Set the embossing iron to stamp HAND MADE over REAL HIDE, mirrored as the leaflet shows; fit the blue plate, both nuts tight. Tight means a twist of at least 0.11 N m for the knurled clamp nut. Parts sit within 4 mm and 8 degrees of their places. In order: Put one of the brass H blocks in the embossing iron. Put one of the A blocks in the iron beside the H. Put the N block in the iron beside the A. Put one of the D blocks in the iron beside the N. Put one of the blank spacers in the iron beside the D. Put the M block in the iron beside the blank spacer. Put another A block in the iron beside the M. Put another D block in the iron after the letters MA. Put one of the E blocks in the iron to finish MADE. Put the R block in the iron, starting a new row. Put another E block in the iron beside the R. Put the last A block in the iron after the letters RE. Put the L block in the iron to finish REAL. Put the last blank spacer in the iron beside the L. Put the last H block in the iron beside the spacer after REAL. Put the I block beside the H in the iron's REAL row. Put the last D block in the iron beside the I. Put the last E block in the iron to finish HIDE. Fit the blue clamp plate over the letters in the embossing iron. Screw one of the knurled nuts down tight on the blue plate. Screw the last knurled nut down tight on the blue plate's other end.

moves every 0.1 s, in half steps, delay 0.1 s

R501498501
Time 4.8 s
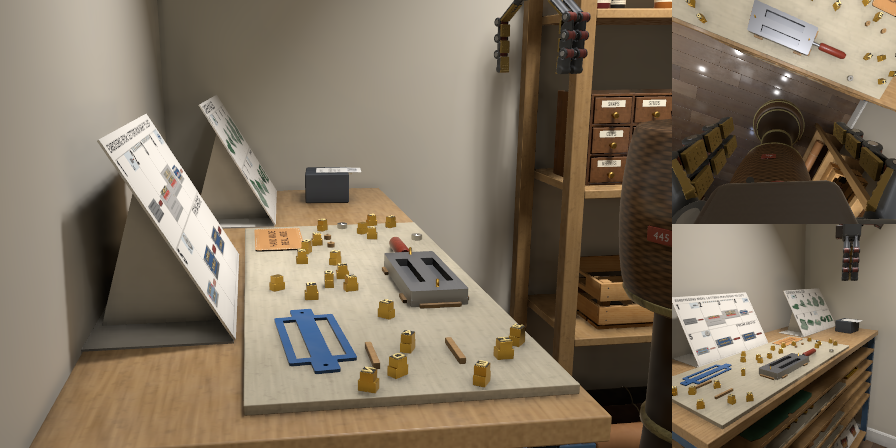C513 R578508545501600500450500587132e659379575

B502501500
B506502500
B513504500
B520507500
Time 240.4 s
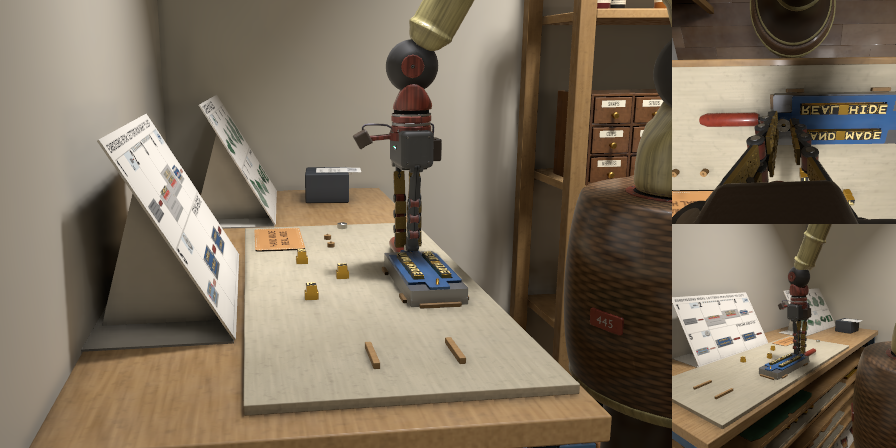C513 R529574543501600500514500401017e589419540

hold
R503496500500500500500
hold
hold
hold
R503496500500500500514
R503496500500500500508
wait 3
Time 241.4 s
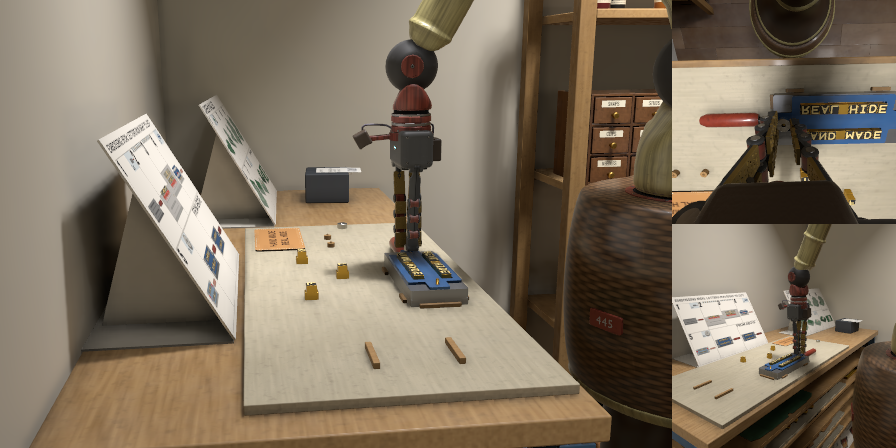C513 R529574543501600500514500401018e589419540

hold
R503498500
R503496500501468501500
R501490501501422501500
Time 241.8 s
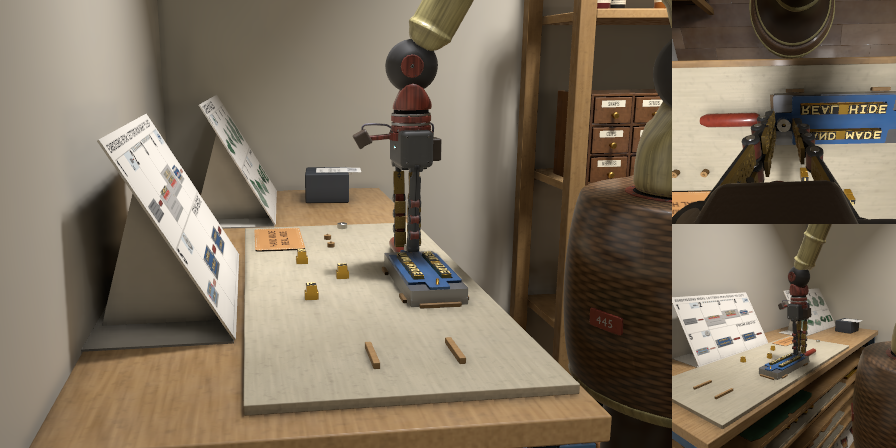C513 R529574543501600500516500401025e589419540

R501488501500394500500
R503492503500386500500
R503496500500384500500
R503498500500384500500
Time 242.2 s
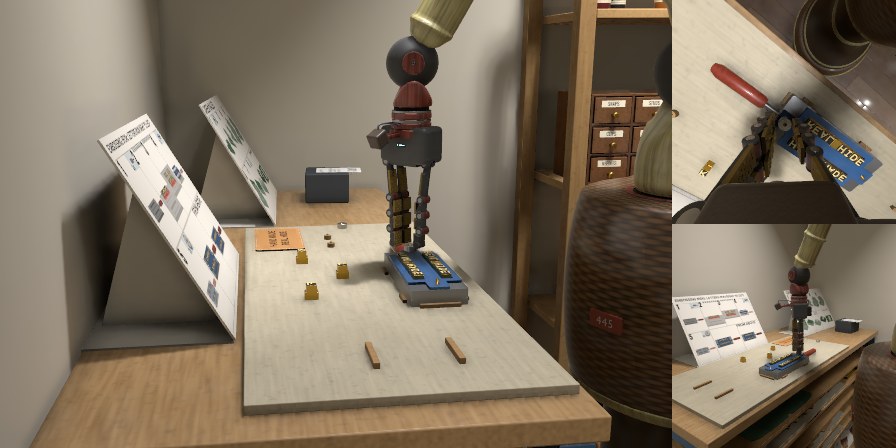C513 R529572543501600500579500439025e590418540

R503496500500386500500
R503496500500386500500
R503496500500384500500
R503498500500384500500
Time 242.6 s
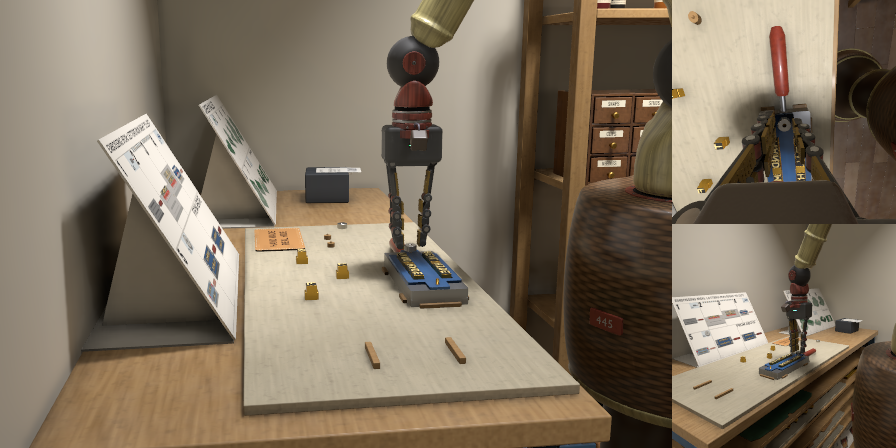C513 R529572543500600500598499518025e590418540

R503498500500384500500
R503496500500386500500
R501496501500386500500
R500496500500384500500
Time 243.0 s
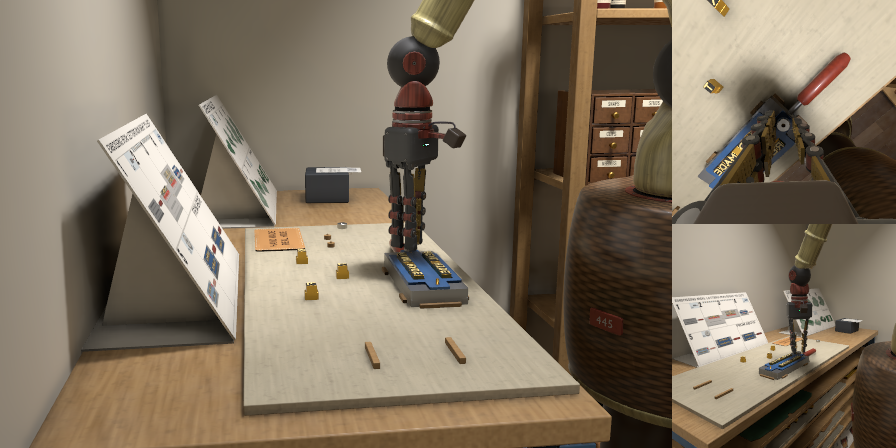C513 R529572543500600500552500585025e590418540

R501498499500384500500
R501498499500384500500
R503496500500384500500
R503496500501386501500
